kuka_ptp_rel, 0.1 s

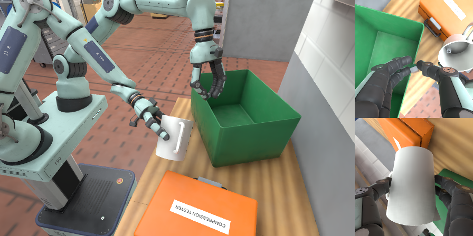R joints -74 60 -49 120 -103 49 8, 637 -101 171, 79 -52 -31, 21 72 -66, 98, tips 0 -63 177, 15 57 178, -15 59 178. L joints -13 47 13 52 -45 88 37, 753 33 272, 19 -24 -95, -77 -63 0, 11, tips 0 18 176, 15 -14 177, -15 -18 178. Torso joints 519. Camera 739 -551 627, -14 76 -63, 99 17 -1

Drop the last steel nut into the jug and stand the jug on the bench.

R: GRIP(83.6)
L: PTP_REL {A1 -1.06, A2 -0.17, A3 -0.29, A4 1.02, A5 0.75, A6 2.12, A7 2.41}
L: GRIP(0.0)
L: SET_middle({middle_x 0.0, middle_y 0.9, middle_z 0.1})
